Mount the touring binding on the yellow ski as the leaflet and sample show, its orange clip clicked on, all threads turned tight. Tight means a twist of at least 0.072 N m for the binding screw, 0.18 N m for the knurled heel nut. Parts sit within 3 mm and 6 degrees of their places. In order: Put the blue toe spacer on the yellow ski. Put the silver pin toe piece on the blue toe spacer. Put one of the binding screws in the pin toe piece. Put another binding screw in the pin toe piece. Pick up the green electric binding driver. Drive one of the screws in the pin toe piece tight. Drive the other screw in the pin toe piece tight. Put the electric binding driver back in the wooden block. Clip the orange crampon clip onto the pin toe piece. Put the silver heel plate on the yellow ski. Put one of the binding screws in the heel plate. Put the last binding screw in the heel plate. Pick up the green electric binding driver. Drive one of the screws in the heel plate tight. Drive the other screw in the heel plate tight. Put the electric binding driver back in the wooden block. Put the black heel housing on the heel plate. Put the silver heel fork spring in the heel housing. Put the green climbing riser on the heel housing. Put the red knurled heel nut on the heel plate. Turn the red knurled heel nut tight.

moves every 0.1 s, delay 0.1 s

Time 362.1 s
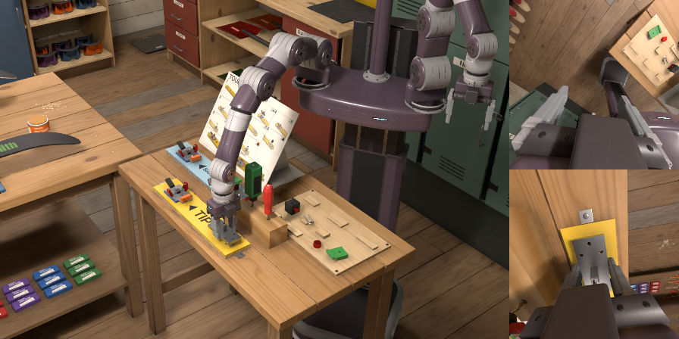C532 R475825668501600500419500441049e501711701 L646726667500600500408500539094e633633724

R500504500
R501504501
R501503501500500501500
R501503501
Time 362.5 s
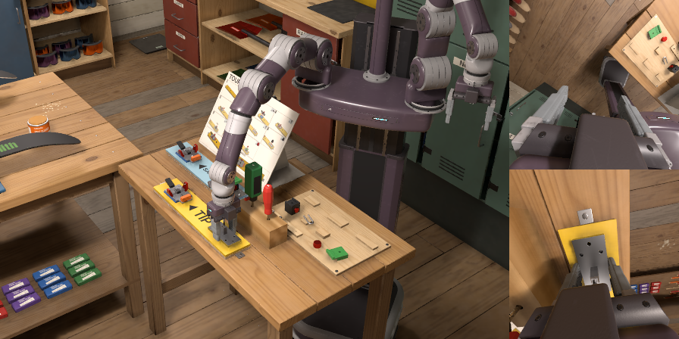C532 R475827668500600500419500441049e500714701 L646726666500600500408500539094e633633724

R501504501
hold
hold
R500499501500500500511
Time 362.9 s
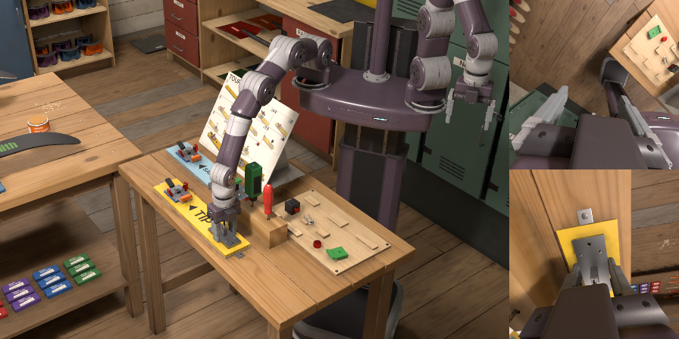C532 R475828668500600500419500441049e501715701 L646726666500600500408500539094e633633724

hold
hold
R501499501
hold
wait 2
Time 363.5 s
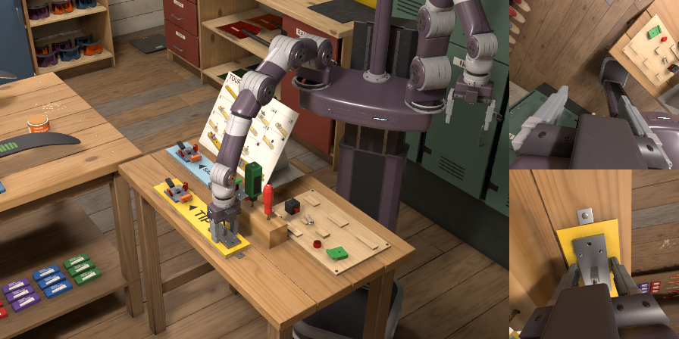C532 R475828668500600500419500441060e501715701 L646726666500600500408500539094e633633724

hold
R500487501
R500472501
R502458500
R505449499
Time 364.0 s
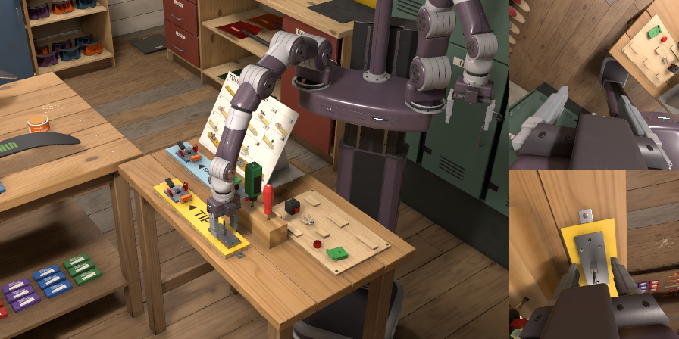C532 R475821668500600500419500441060e501710701 L646726666500600500408500539094e633633724

R509444498
R513443497500501499500
R518444497501502499500
R522446496501503499462
